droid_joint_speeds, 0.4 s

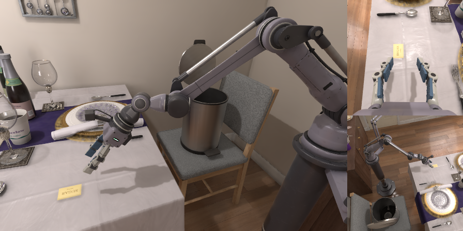R joints -23 55 132 14 51 158, 647 321 89, 51 42 -75, 64 -77 0, 61. Camera 271 641 504, 31 -81 -49, -92 -38 6

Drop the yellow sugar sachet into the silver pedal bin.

[-0.11, 0.32, -0.16, 0.02, -0.01, 0.00, 0.42]
